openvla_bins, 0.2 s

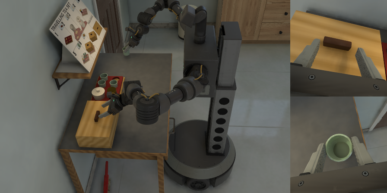R -142 -356 2216, -59 55 59, 9 -68 73, 51. L -235 79 1654, -78 40 48, 10 -68 72, 72. Base. Camera 2083, -6 -73 -68

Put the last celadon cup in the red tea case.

123 139 109 128 128 128 111 128 128 128 128 128 128 167 128 128 128
